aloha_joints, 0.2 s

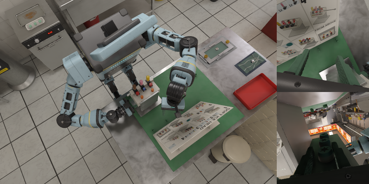R joints 58 51 -59 123 -43 29 -80, 363 -24 123, -1 100 0, -100 -1 0, 40. L joints 131 17 -88 74 100 -88 19, 582 45 272, 21 -17 -96, -64 -77 0, 60. Torso joints 439. Base. Camera 710 -186 1180, -34 16 -93, 56 83 -6
[2.295, 0.300, -1.527, 1.300, 1.745, -1.528, 0.335, 0.55, 1.020, 0.882, -1.034, 2.152, -0.752, 0.508, -1.402, 0.37, 0.439, 0.000, 0.000, 0.000]

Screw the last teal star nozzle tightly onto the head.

[2.294, 0.299, -1.528, 1.297, 1.744, -1.528, 0.334, 0.55, 1.006, 0.898, -1.022, 2.164, -0.747, 0.505, -1.409, 0.36, 0.439, 0.000, 0.000, 0.000]
